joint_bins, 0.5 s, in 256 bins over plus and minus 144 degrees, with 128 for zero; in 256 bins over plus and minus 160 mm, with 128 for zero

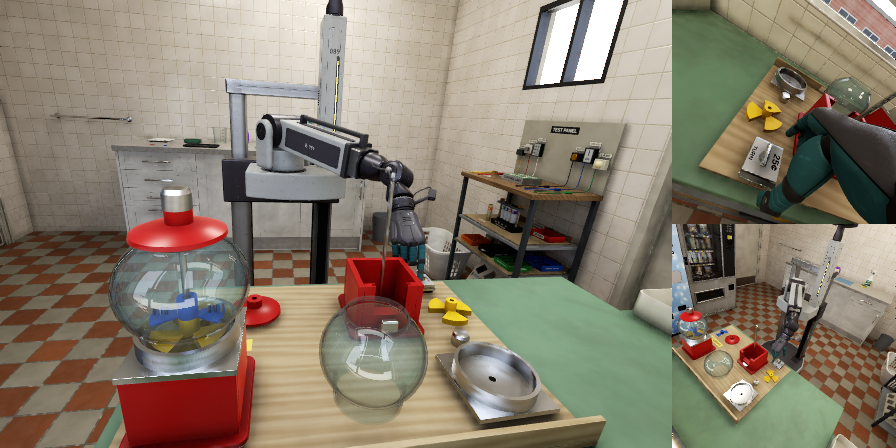R joints -34 82 15 -25 -51 56, 572 303 67, 2 14 -99, 99 -15 0, 56, tips 15 -4 122, 16 98 120, 6 37 87, -9 31 78, -18 32 70. Torso joints 654. Base. Camera 1234 -17 401, -93 17 -32, 16 98 6

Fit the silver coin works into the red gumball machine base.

128 125 134 127 130 129 154 128 128 128 128 128 128 128 128 128 128 128 128 128 128 128 128 128 128 128
